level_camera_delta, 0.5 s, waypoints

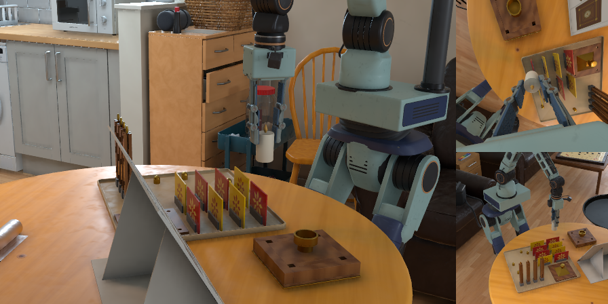R 88 327 1240, -1 100 1, -94 0 -33, 36. Base. Camera 535, 1 29 96, 100 -2 0

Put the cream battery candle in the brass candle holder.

R562536322499500500464 B500500500
